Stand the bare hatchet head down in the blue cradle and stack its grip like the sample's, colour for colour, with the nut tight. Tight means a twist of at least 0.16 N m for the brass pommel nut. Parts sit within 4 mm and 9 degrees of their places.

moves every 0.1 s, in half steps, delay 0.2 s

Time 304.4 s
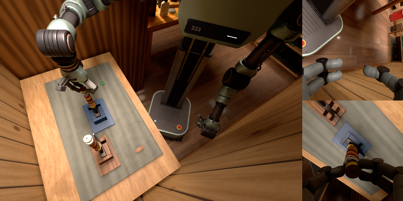C560 R439631334499600500406499533020t500479630i512516631m488516631e438585412 L616732348535569563567434534033t500526630i512476630m488475630e616634361

R503498501500584500500t500517490i500490493m500490493
R503496503500586500500t500512493m500491495
R503496503500578500500t500512494i500490495m500489495
R503498503500480500500
Ri500491496
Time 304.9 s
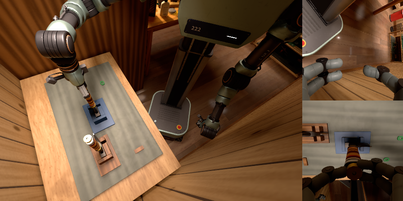C560 R439631334500600501452500588014t500484628i512515629m488516630e439585412 L616732348536569563567434534033t500526630i512476630m488475630e616634361

hold
hold
hold
R501498502498494501500t500508496i500493497m500494497
R503496501498482501500t500502499i500498499m500498499
R503496503501452502500t500499500i500501500m500501500
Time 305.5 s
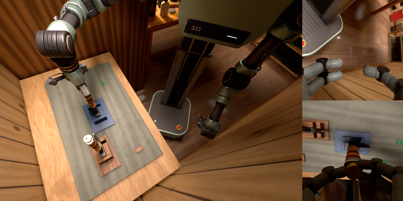C560 R439631334500600501439499579014t500484628i512515629m488515630e439586412 L616732348535569563567434534033t500526630i512476630m488475630e616634361

R503498501501426502500t500498500i500502500m500502500
R501498502500408500500t500497500i500503500m500504500
R501498502500412500500
R501498504500442500500i500501499
Rt500499499
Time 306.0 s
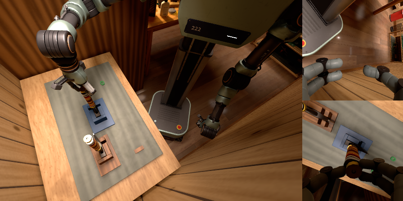C560 R439631334499600500410499543020t500481629i512518630m488517630e439586412 L616732348535569563567434534033t500526630i512476630m488475630e616634361

R503496501500496500500
hold
Rt500500501m500501500
Rt500504502i500497501m500497501
R503498503500504500500t500505502i500496501m500496501
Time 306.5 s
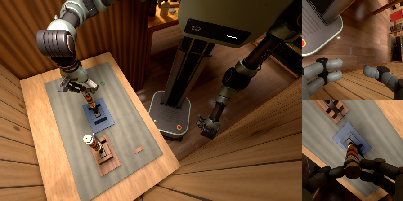C560 R439631334499600500402499518023t500479628i512519629m488519630e439585412 L616732348535569563567434534033t500526630i512476630m488475630e616634361

R503498503500510500500t500505501
R501498504500514500500t500499500i500500501
R501498502500518500500t500505496i500495497m500495497
R501498502500518500500t500513492i500489494m500490494
R503498501500518500500t500518489i500486492m500486492
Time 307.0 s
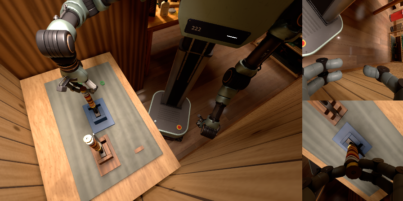C560 R439631334500600500403500526018t500481630i512517631m488516631e438585412 L616732348535569563567434534033t500526630i512476630m488475630e616634361

R503496503501520502500m500487493
R503496503501520502500t500517490i500485493m500486493
R503498503500500500500i500486493
hold
hold
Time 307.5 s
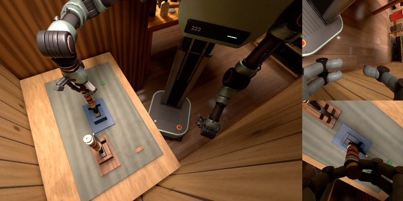C560 R440631334499600501408499540015t500484629i512516630m488515630e439586412 L616732348535569563567434534033t500526630i512476630m488475630e616634361

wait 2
Rt500515491i500487493m500488494
R503496501t500507496i500494497m500494497
Rt500499500i500500501m500500501
Rt500498500i500501500m500501500
Rt500498500i500503500m500503500
Rt500497500i500504499m500504499
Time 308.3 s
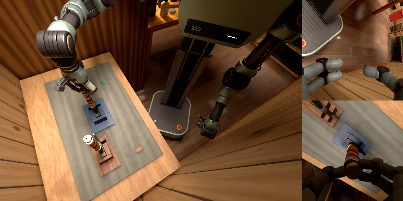C560 R440631334500600501407499536016t500482629i512516630m488515630e439586412 L616732348536569563567434534033t500526630i512476630m488475630e616634361

Rt500491500i500510500m500511500
Rt500484502i500515502m500516502
Rt500488502i500512502m500513502
hold
hold
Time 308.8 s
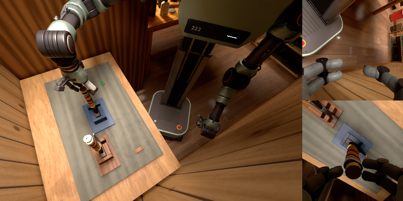C560 R440631334500600501407499537036t500473630i512526631m488525631e439586412 L616732348535569563567434534033t500526630i512476630m488475630e616634361

R501494504
R501490504
R507476502500498500500
R513456501499494503500
R539450503498484505500
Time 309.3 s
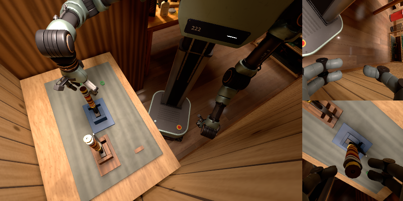C560 R439630334500600501407499537050t500466631i512533632m488533632e438585412 L616732348535569563567434534033t500526630i512476630m488475630e616634361

R572458510496470508500
R601486514493456505500
R611516517492450501500
R612546514489448493500
R600564512489450487500
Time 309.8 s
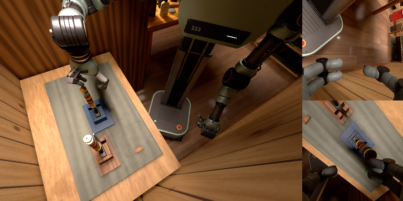C560 R452622335496600497402496518050t500466631i512533632m488533632e438583411 L616732348536569563567434534033t500526630i512476630m488475630e616634361

R591578509489450483500
R582582508489454483500
R569578509487460483500
R558566508488466485500
R543552508490474489500
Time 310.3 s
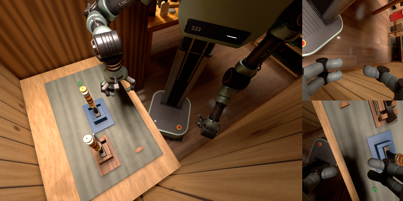C560 R477639337509599488404506473050t500466631i512533632m488533632e449603417 L616732348536569563567434534033t500526630i512476630m488475630e616634361

R534540505492480490500
R518522504493488494500
hold
R503500501
hold
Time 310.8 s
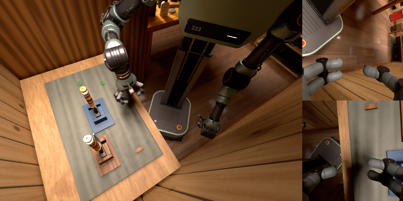C560 R488652339522596483413512452050t500466631i512533632m488533632e460612424 L616732348535569563567434534033t500526630i512476630m488475630e615634361

hold
hold
hold
hold
hold
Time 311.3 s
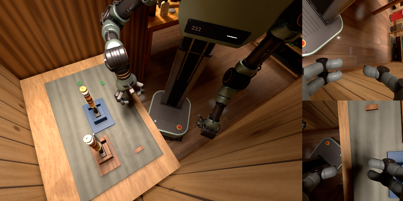C560 R488652338522596483413512451050t500466631i512533632m488533632e460612425 L616732348535569563567434534033t500526630i512476630m488475630e615634361

hold
hold
hold
hold
hold
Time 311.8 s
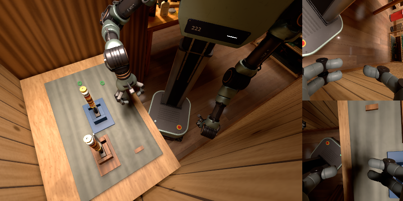C560 R488652338522596483413512452050t500466631i512533632m488533632e460612425 L616732348535569563567434534033t500526630i512476630m488475630e615634361

done
